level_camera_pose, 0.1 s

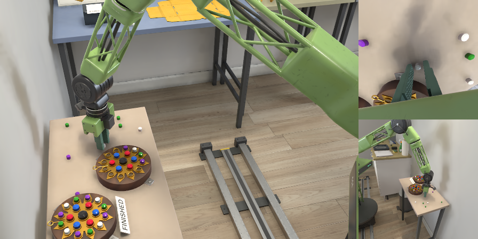R -244 835 906, 0 100 0, 36 0 93, 24. Camera 839, 0 63 78, 100 0 0
R439709476500600500536500593024

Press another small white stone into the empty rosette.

hold
